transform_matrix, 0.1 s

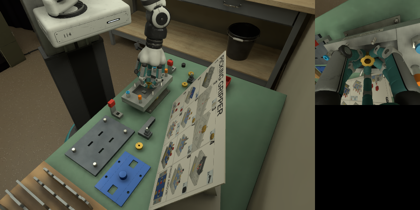R 383 146 70, 12 -28 -95, 77 63 -9, 23, tips 0 -19 146, 19 -6 146, 12 16 146, -11 16 146, -18 -6 145. Base. Camera 938 -186 636, -57 38 -73, 57 82 -2
matrix: -0.621 0.775 0.119 0.383 0.727 0.626 -0.281 0.146 -0.292 -0.088 -0.952 0.070; gripper: 0.023; thumb: 0.000 -0.019 0.146; index: 0.019 -0.006 0.146; middle: 0.012 0.016 0.146; ring: -0.011 0.016 0.146; little: -0.018 -0.006 0.145
base: 0.000 0.000 0.000

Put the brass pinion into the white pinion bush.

matrix: -0.624 0.774 0.110 0.384 0.734 0.628 -0.257 0.145 -0.269 -0.080 -0.960 0.069; gripper: 0.008; thumb: 0.000 -0.004 0.138; index: -0.002 0.003 0.133; middle: -0.001 -0.003 0.133; ring: 0.003 -0.001 0.134; little: 0.001 -0.001 0.134
